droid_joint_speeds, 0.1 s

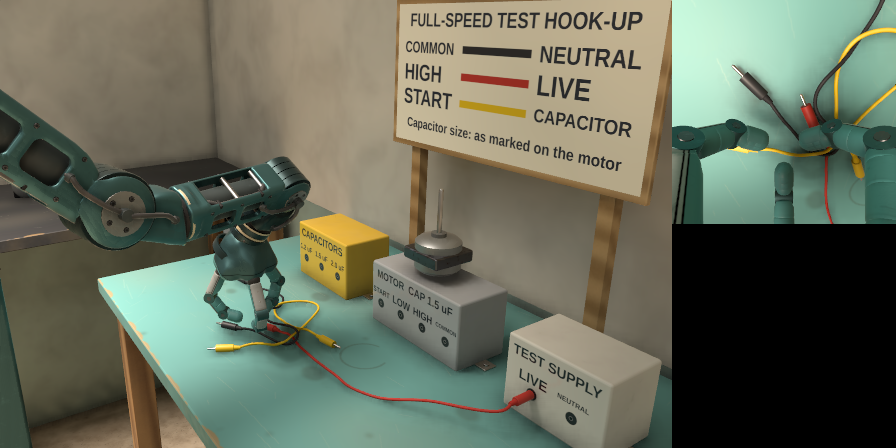R joints -101 38 55 32 -112 57, -65 456 873, -1 8 -100, 64 77 6, 32, tips 0 -25 136, 21 12 136, -21 12 136. Torso joints 744. Base. Camera 761 88 1341, -80 51 -32, 54 84 0

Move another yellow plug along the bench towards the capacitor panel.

[0.03, -0.50, 0.80, 0.28, -0.04, 0.79, 0.78, 0.000, 0.000, 0.000, 0.000, 0.000, 0.000, 0.000, 0.000, 0.000, 0.000, 0.000, 0.000, 0.00]
